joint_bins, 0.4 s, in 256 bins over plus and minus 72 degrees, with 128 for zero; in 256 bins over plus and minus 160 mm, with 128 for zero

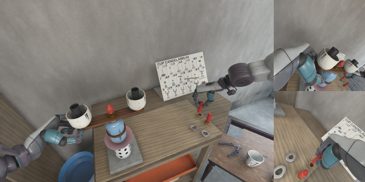R joints 110 78 -119 109 61 -33 34, 630 -445 117, 0 0 -100, 98 22 0, 10, tips 21 40 153, 34 70 155, 9 71 154. L joints 47 29 -9 88 92 -72 22, 749 165 291, -25 -89 -37, -96 27 0, 19, tips 24 -30 133, 25 -85 135, 9 -55 78. Torso joints 533. Camera 374 142 652, 69 -41 -59, -57 -82 -10

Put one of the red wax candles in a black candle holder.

134 118 134 128 130 115 139 0 128 129 128 128 128 128 128 127 128 128 128 128 127 128 127 127 10 128 128 128 128 128 128 128 128 128 129
